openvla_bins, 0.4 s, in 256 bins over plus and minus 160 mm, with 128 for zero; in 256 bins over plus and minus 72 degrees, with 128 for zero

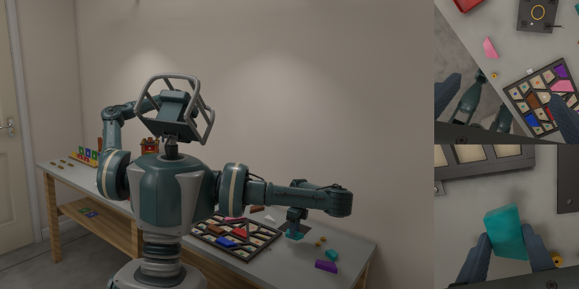R 327 373 1375, -5 97 26, 55 -19 81, 39. L -196 -23 1544, -4 97 26, 99 0 14, 110. Base. Camera 764, 4 -96 -26

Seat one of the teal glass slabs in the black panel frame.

68 113 128 130 64 111 0 128 128 128 128 128 128 255 128 128 128
